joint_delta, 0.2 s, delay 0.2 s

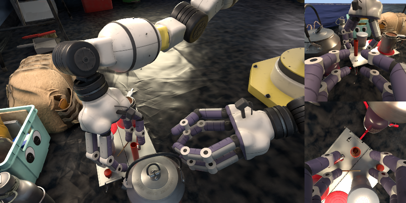R joints 82 0 -20 45 31 -103 -10, 988 -156 120, -11 22 -97, 88 47 0, 84, tips 29 -55 234, 29 55 235, -29 55 235, -29 -55 235. L joints 25 -9 -18 111 17 -48 65, 849 -30 185, 77 -54 -34, -57 -82 0, 30, tips 29 28 235, 29 -28 234, -29 -28 234, -29 28 234. Torso joints 38. Camera 1086 210 652, -38 -64 -66, -83 55 -6

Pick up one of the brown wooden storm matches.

R502499500491499506497501t500499500i500500500m500500500r500500500 L500500500500500500500501i500500500m500500500r500500500
